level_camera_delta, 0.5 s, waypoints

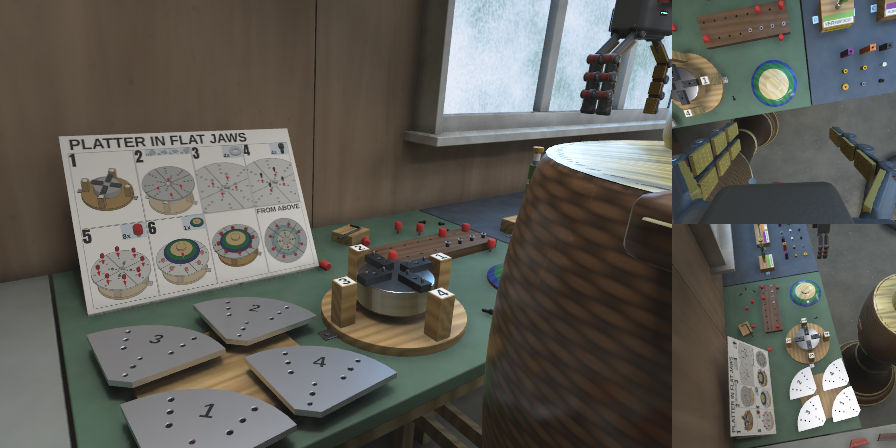R 474 50 765, 0 100 0, 90 0 44, 132. Camera 1202, 1 32 95, 100 -3 0

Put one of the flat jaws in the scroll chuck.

R326509427500500500500
